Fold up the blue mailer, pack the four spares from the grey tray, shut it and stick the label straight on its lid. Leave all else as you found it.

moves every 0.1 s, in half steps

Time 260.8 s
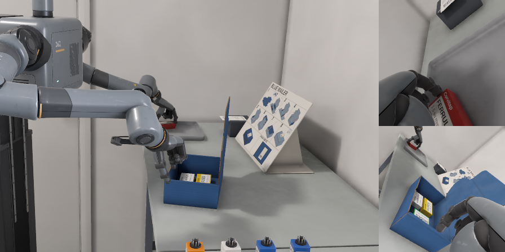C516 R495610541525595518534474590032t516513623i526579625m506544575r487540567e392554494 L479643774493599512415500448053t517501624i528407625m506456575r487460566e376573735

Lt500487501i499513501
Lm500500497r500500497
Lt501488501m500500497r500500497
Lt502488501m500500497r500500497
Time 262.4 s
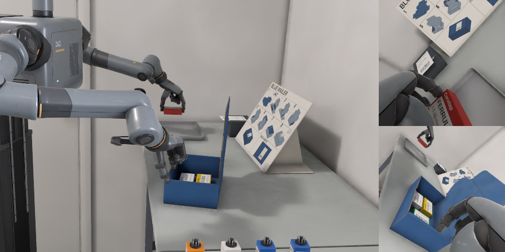C516 R495610541524595518534474590032t516513623i526579625m506544575r487540567e392554494 L489618747499599515400500495051t516499624i528409625m506455564r486457556e376556741

L543498384498562501500
L543498384498562501500
L544496385500562500500
L543496386499560498500
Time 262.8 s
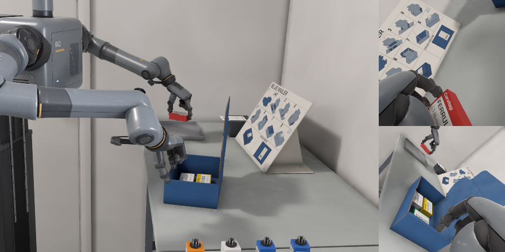C516 R495610541525595518534474590032t516513623i526579625m506544575r487540567e392554494 L498618721506599514409499541051t516499624i528409625m506455564r486457556e388547746

L543496386497560500500
L542496395498558501500
R500500500 L537496408500550500500e598444495
L535496422499544498500e574492493
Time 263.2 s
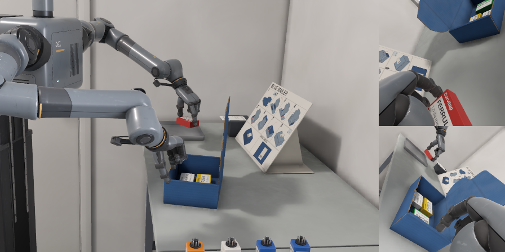C516 R495610541525595518535474590032t516513623i526579625m506544575r487540567e392554494 L506617701509599511429499571051t516499624i528409625m506455564r486457556e409536747

L538496420499546498500e556576488
R500498503 L540496403497554500500t503488501e559618479
L542496392498558501500e581604462
R500502500 L544496385500560500500e596580449
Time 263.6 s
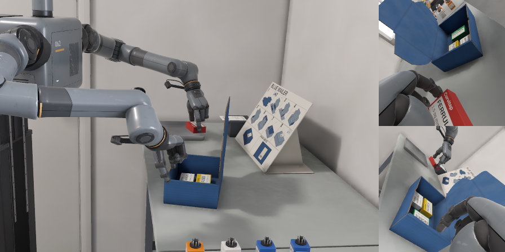C516 R495610542525595518534474590032t516513623i526579625m506544575r487540567e392554494 L515617677513599505468500595051t518499624i528409625m506455564r486457556e424555742

L541494380500556500500e598560440
R499500496 L533494379499548498500e591546435
L517494381499536498500
L501498380499524498500
